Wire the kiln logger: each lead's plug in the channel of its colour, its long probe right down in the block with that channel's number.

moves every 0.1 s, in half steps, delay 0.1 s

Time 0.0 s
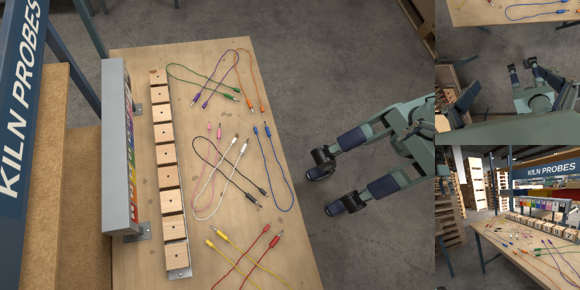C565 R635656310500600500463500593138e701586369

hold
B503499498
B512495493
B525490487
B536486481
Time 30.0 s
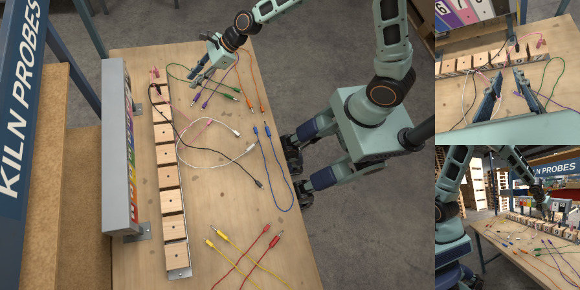C565 R492702408442580485475500597030e601592408

R572508411521480441500
R574516407523478439500
R572530411525478439500
R570544411529478441500
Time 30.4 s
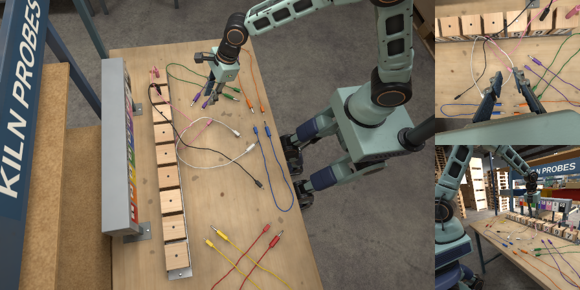C565 R507703390481598491461500592030e596590389

R568554409532478443500
R570562409534478444500
R566568415534478446500
R563572419534478452500
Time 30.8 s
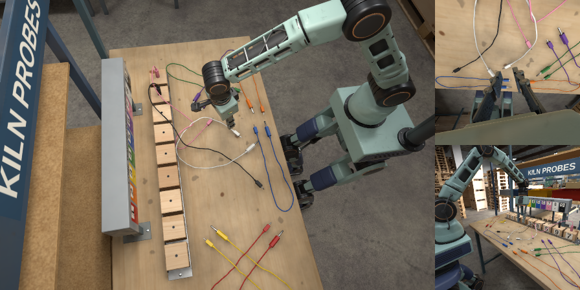C565 R523714371523596514446500584030e581601373

R553570432528482461500
R542562448523488471500
R527552469513492483500
R513538485506496492500
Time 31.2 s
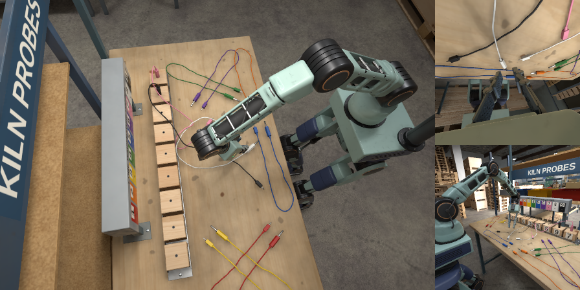C565 R534729356546580539436500576030e568622355

R504522496
R500510498
hold
hold
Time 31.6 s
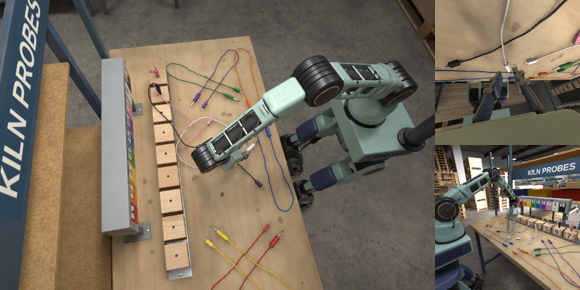C565 R536734354548577542434500575030e566628352

hold
hold
R510508510500498500500
R523518519
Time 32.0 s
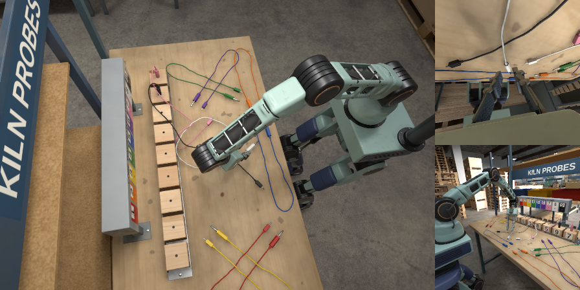C565 R536734354548577542434500575030e566628352

R531528527500496500500
R533536529500496500500
R525536521
R515534513
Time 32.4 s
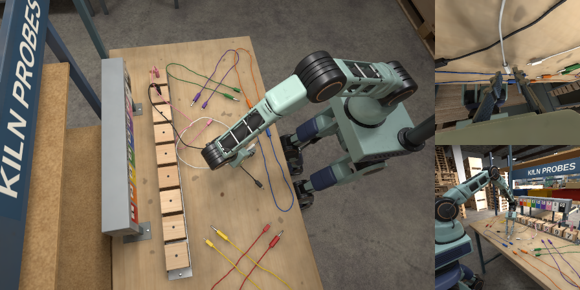C565 R543741359547577543432500574030e567626353

R506526506
R502514502
R500506500
hold
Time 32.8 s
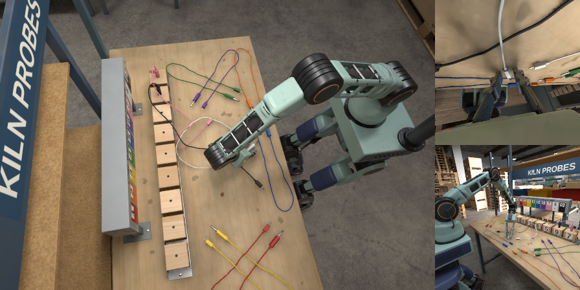C565 R544745361547577544432500574030e566628353

hold
R500506500500500500490
R500506500500500500490
R500506500500500500490
R500506500500500500490
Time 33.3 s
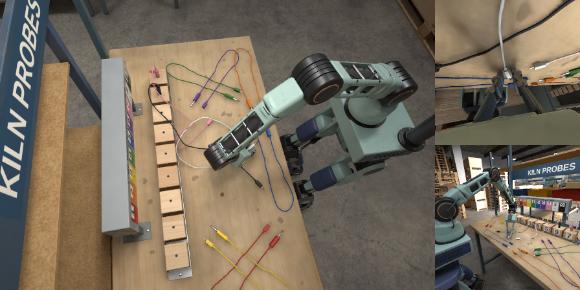C565 R544745361548576544432500574020e566628353

R500504500500500500490
R500504500498498502483
hold
R498504500500500500500
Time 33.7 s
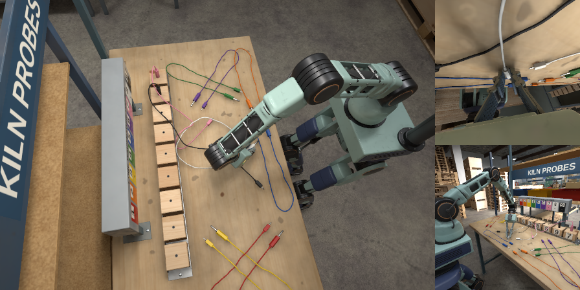C565 R544745361547577544432500573016e566627353

hold
hold
R498490500
R498470500
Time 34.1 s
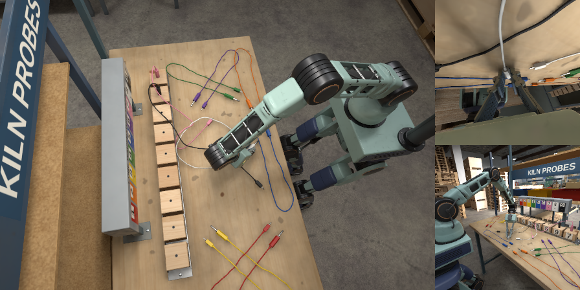C565 R544745361547577544432500573016e566628353

R498440500498500502500
R494416500496502504500
R482398505490506510500
R468388509483512519500
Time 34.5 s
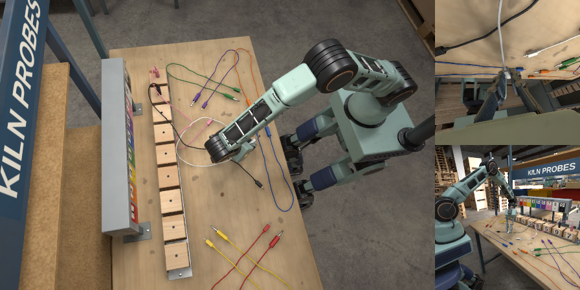C565 R543734361546578542432500574016e570619355

R453384514473516531500
R441382517468520543500
R435382519464524550500
R431386521464524554500
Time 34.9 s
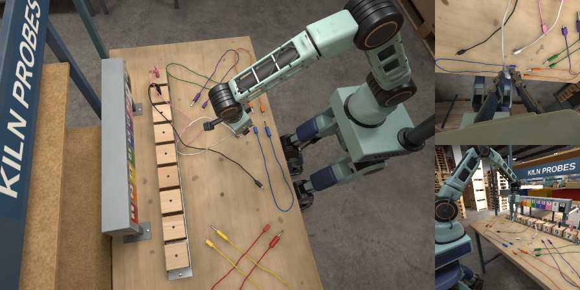C565 R532705364525595518443499582016e585598368

R427394521468524555500
R425406519470524557500
R419442518473524559500
R407476518475524561500
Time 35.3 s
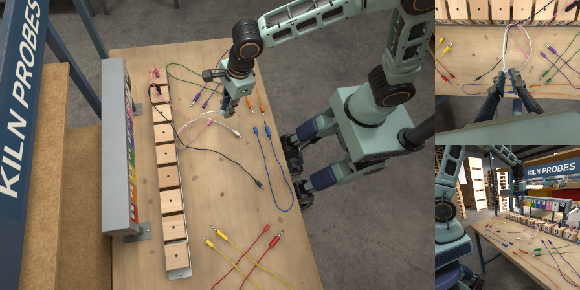C565 R516684368484598493459500591016e606584379

R397516518479524563500
R387542519481524565500
R383554517486522557500
R383556515492518546500
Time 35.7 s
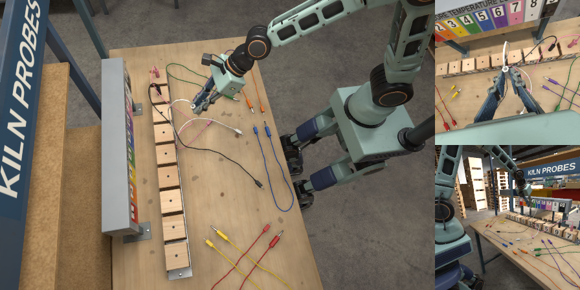C565 R493688372440579485476500597016e609583384

R390556503493512532500
R402552492495506518500
R425562487498502508500
R451572486
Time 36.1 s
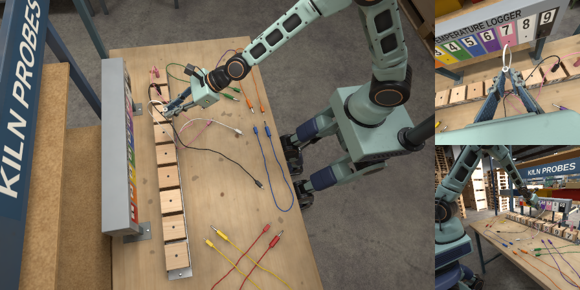C565 R470699373425565488484500599016e590595397

R476572489
R492564492
R500546494
R500528496
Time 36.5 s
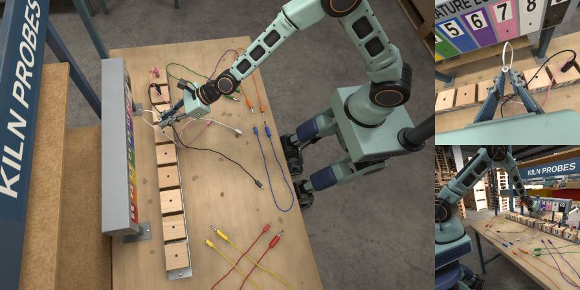C565 R465713372424564488485499599016e579606401

R502514498
hold
R500502500
hold
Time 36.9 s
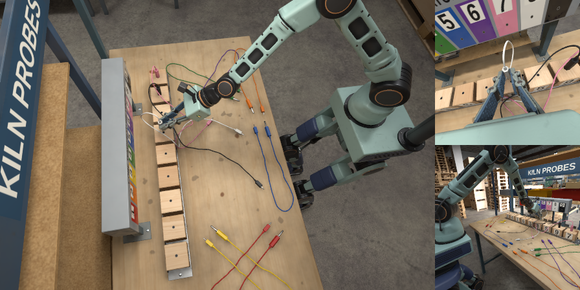C565 R465715371424564488484500599016e577609402

hold
hold
R502502500
R502504500
R502508500
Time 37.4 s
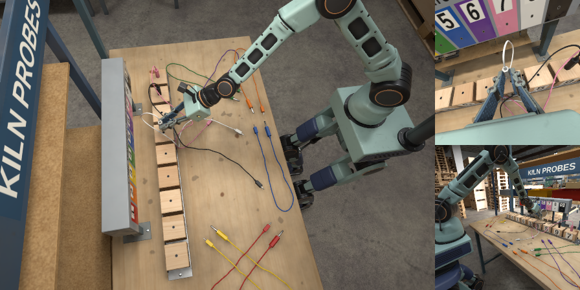C565 R465715372424564488484500599016e577609402

R502512500498500500500
R502514500
R500516500e493514516
R500514500
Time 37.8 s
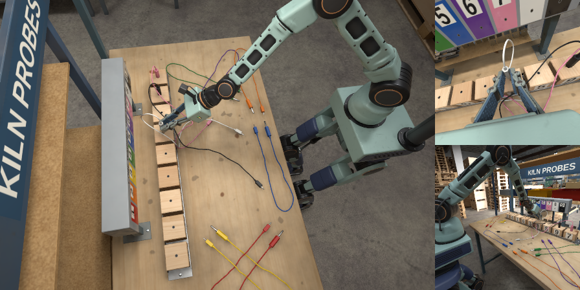C565 R466718372424564488484500599016e576611404

R500512500
hold
hold
hold
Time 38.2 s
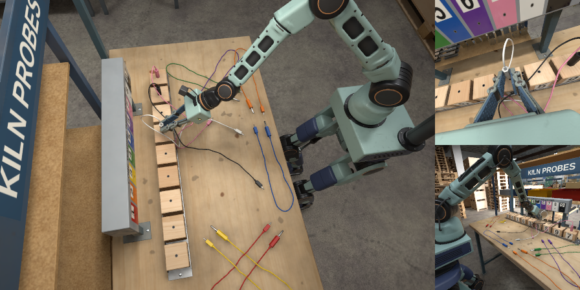C565 R466720372424564488484500599016e575613406

hold
hold
hold
R502498498
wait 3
R500514500
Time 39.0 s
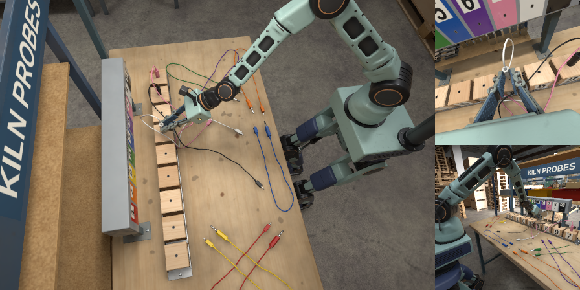C565 R466720372424564488484500599016e575612405

R500530498
R496542498
R494546498
R496548498
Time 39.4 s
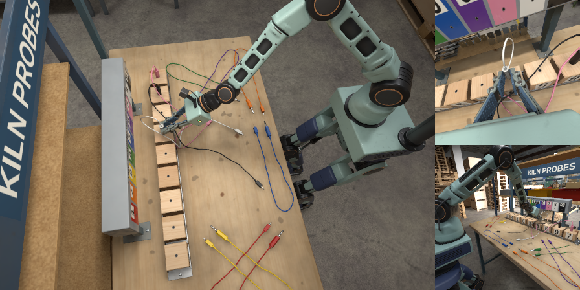C565 R465723372423563488484500599016e573615407

R496550498
hold
hold
R502510498
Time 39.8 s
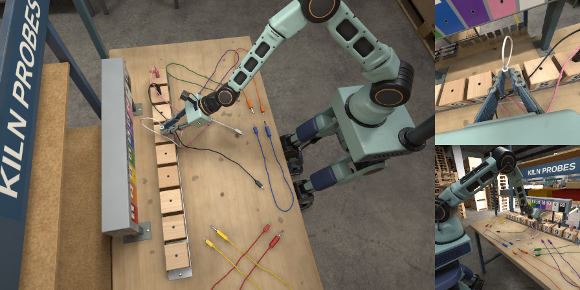C565 R465726372423562488484500599016e571619408

R504496498
R506494498
hold
R504494498
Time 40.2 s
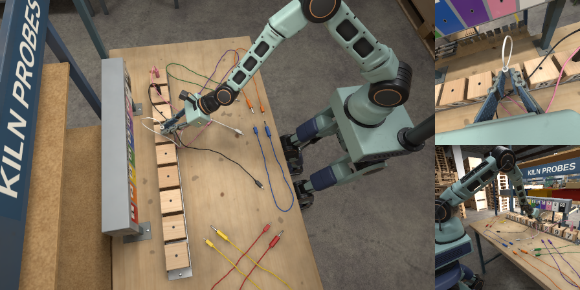C565 R465726372424564488484500599016e572617407

hold
hold
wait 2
R504492498500500500510
R506492500
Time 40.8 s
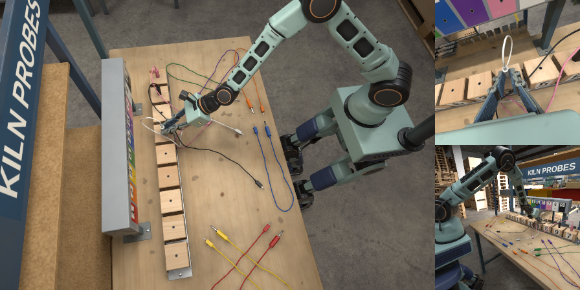C565 R465726372424564488484500599016e572617407

R512490501500500500510
R518488505
R534474505
R550456508
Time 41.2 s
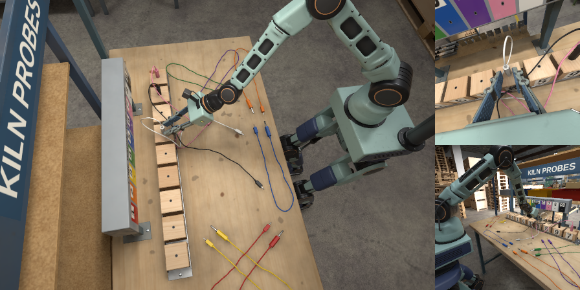C565 R469723372424564488485500599028e574614407

R565442511500498500500
R572430509500496498500e579432511
R572428497502490492500
R567436479503478486500
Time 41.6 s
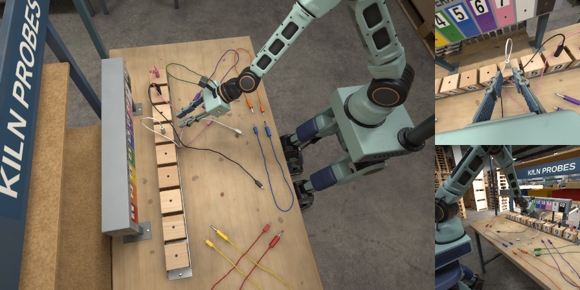C565 R483710374425565487482500598028e587602409

R556454454507464478500
R543476434511452470500
R534488414516442463500
R532494405522436463500
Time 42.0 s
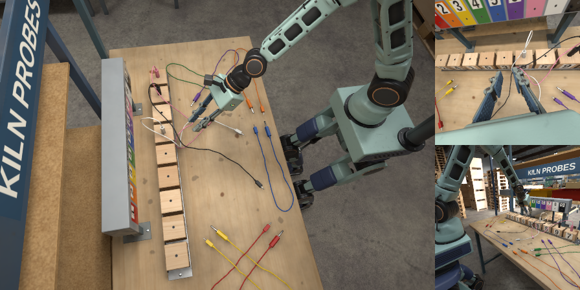C565 R495701363444578472455499589028e599591402

R532496403527434465500
R530498405531436469500
R530500403535436472500
R534500400539436478500
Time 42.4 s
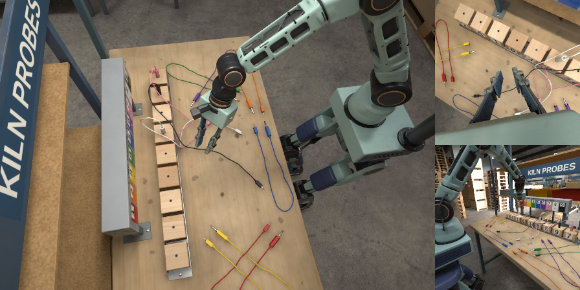C565 R502700342481594472418500557028e591594388

R534500398541434484500
R536500398542436488500
R536502398542436492500
R538502398542436498500
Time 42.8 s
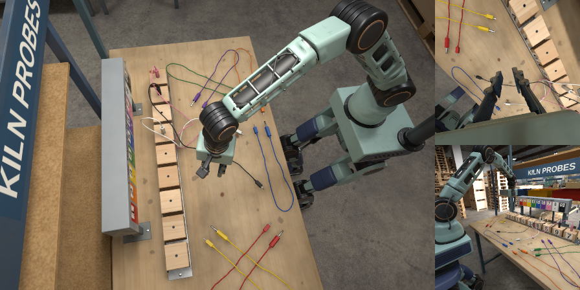C565 R509700319499600499401500510028e580603369

R540500398542436504500
R540500396542436510500
R540502398541436516500
R542504400539436520500
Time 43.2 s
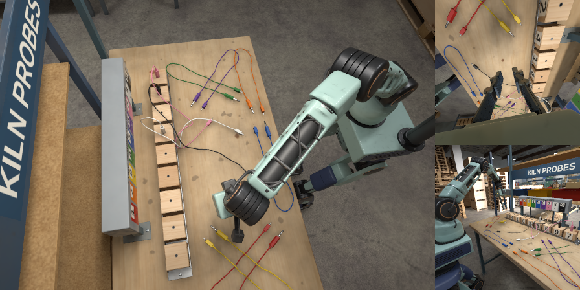C565 R517700297488595529407500462028e580612345

R542506406533438523500
R538516414529442525500
R529532433521454523500
R522554451513468517500
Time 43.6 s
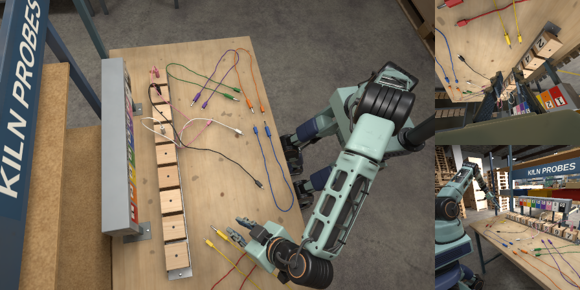C565 R526703278457582539433500426028e591616326

R513576471506480510500
R505594488e489542474
R500596496500498500500
R498586500
